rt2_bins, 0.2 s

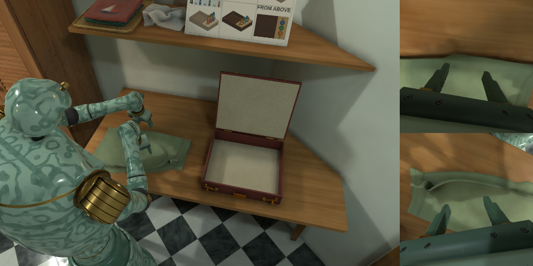R 400 35 112, 21 1 -98, -83 54 -17, 66. L 558 172 108, 25 6 -97, 25 -97 1, 66. Base. Camera -105 -654 1184, 54 38 -75, 59 -81 1

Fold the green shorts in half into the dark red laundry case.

0 128 129 128 128 129 127 102 129 128 128 128 128 128 103 128 128 128
